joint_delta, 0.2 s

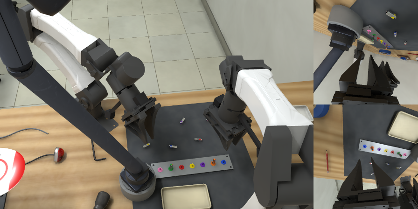R joints 49 -3 109 70 88 -30, 227 -127 112, 2 9 -100, -98 19 -1, 29. L joints 79 -47 152 20 80 -1, 79 45 105, -2 -83 -56, 100 3 -9, 23. Camera -226 -295 780, 46 46 -76, 73 -69 2

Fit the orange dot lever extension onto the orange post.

R492500489513500492500 L500500500500500500499
